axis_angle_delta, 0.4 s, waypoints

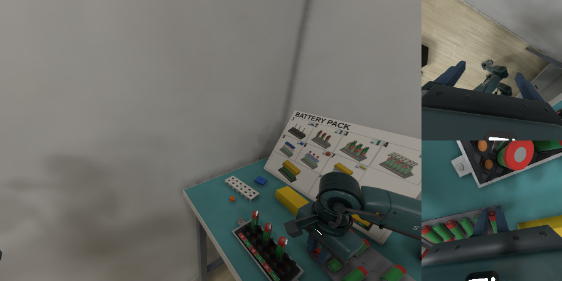R 420 -175 21, 8 -9 -99, 79 61 1, 17. L 141 469 140, 0 0 -100, 87 -50 0, 110. Base. Head 14 25. Camera 119 22 444, 88 22 -42, 24 -97 0

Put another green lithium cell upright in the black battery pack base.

right position: 0.1 0.1 3.2; rotation: 0.89 0.45 0.03 0.3; gripper: 0.9
base: 0.0 0.0 0.0
